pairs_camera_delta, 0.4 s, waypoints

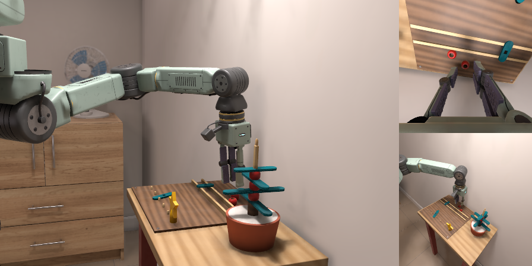R 90 114 1018, 6 97 23, -48 -17 86, 34. Base. Camera 353, 3 -98 -18

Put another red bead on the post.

position x=+2 y=+37 z=+8 rotation rx=-0.2 ry=-0.4 rz=-0.5
